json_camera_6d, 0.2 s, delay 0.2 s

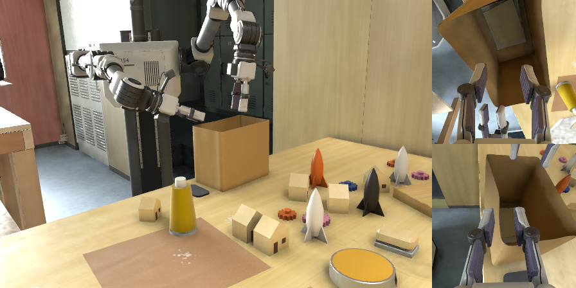R -58 -84 1158, 83 26 50, 51 1 -86, 26. L 72 -118 1178, -10 97 20, 35 23 -91, 44. Camera 1225, -3 -96 -27
{"right": {"position": [-0.058, -0.084, 1.158], "rotation": [0.225, -0.967, 0.122, 0.514, 0.011, -0.858], "gripper": 0.026}, "left": {"position": [0.072, -0.118, 1.178], "rotation": [0.930, 0.017, 0.367, 0.354, 0.226, -0.908], "gripper": 0.044}}

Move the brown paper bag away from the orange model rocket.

{"right": {"position": [-0.107, -0.130, 1.123], "rotation": [0.224, -0.967, 0.123, 0.514, 0.010, -0.858], "gripper": 0.026}, "left": {"position": [0.086, -0.121, 1.190], "rotation": [0.994, 0.086, 0.066, 0.042, 0.252, -0.967], "gripper": 0.044}}
